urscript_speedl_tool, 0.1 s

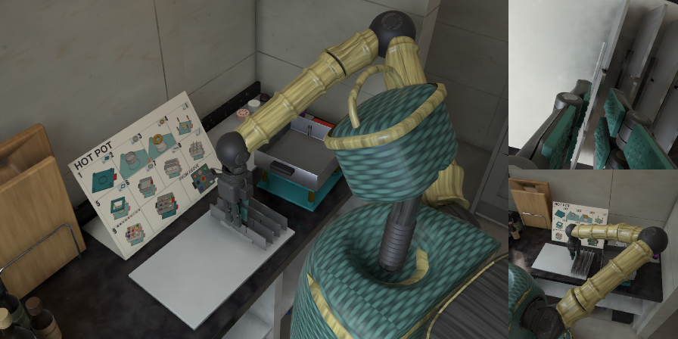R -54 1037 971, 1 100 0, 65 -1 76, 17. Base. Camera 1121, 0 67 74, 100 1 0

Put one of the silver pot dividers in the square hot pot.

speedl(in_tool([0.004, -0.002, 0.074, 0.03, -0.01, 0.00]), a=5)
rq_move(216)
set_base([0.000, 0.000, 0.00])
